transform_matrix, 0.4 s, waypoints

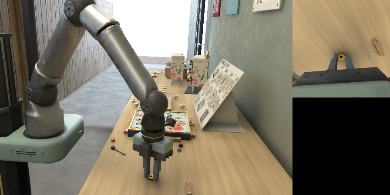R 481 -242 13, 0 0 -100, 86 -50 0, 22. Base. Camera 519 -937 453, -8 96 -28, 100 9 3
matrix: 0.502 0.865 -0.003 0.481 0.865 -0.502 0.003 -0.242 0.001 -0.004 -1.000 0.013; gripper: 0.022
base: 0.000 0.000 0.000

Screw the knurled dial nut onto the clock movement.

matrix: 0.495 0.869 -0.003 0.481 0.869 -0.495 0.003 -0.240 0.001 -0.004 -1.000 0.023; gripper: 0.017
